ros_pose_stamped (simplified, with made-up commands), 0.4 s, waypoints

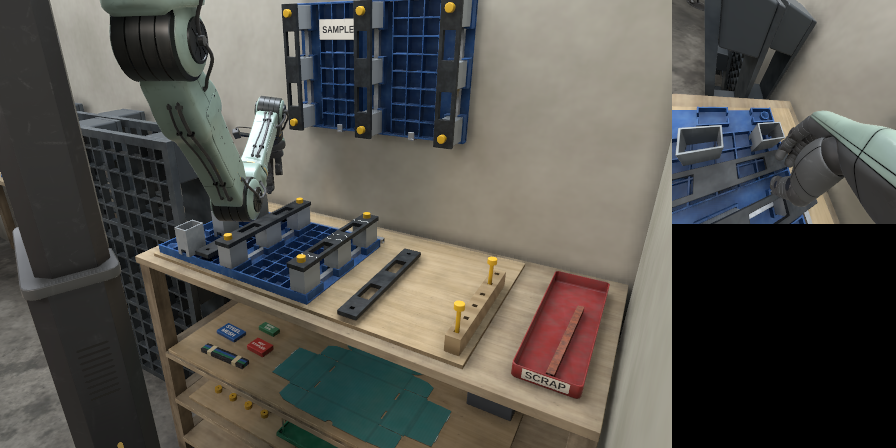R 464 481 975, -7 -14 -99, 39 91 -15, 25, tips 19 34 148, 30 78 150, 8 78 150, -13 49 80. Base. Camera -136 -790 1447, 51 76 -40, 83 -56 -3
pose: {position: {x: 0.4643, y: 0.4806, z: 0.9752}, orientation: {x: -0.202, y: -0.976, z: 0.076, w: 0.018}}
gripper: {position: 0.0249}
thumb: {thumb_x: 0.0192, thumb_y: 0.0342, thumb_z: 0.1483}
index: {index_x: 0.0303, index_y: 0.0782, index_z: 0.1500}
middle: {middle_x: 0.0079, middle_y: 0.0784, middle_z: 0.1495}
ring: {ring_x: -0.0132, ring_y: 0.0486, ring_z: 0.0799}
base: {forward: 0.0000, left: 0.0000, turn_left: 0.000}

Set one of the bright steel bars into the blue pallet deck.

pose: {position: {x: 0.5534, y: 0.3950, z: 0.9704}, orientation: {x: -0.429, y: -0.895, z: 0.111, w: 0.057}}
gripper: {position: 0.0250}
thumb: {thumb_x: 0.0193, thumb_y: 0.0340, thumb_z: 0.1483}
index: {index_x: 0.0302, index_y: 0.0782, index_z: 0.1499}
ring: {ring_x: -0.0134, ring_y: 0.0487, ring_z: 0.0797}
